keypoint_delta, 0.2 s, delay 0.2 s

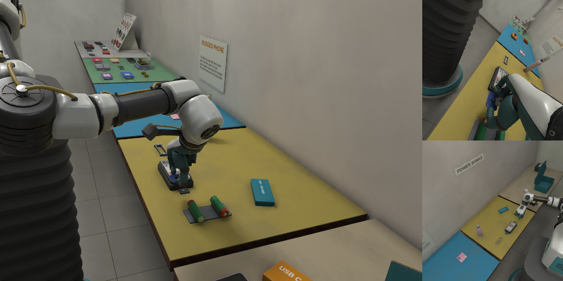R -57 426 752, 0 100 0, -37 0 93, 21, tips 16 22 107, 17 72 108, 6 45 63, -10 43 56, -22 42 51. Base. Camera 1381, 2 39 92, 100 -6 0

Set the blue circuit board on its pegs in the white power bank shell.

R499505532480500512519500487t500506498i501494497m500500500r500499501l501500500 B500500500
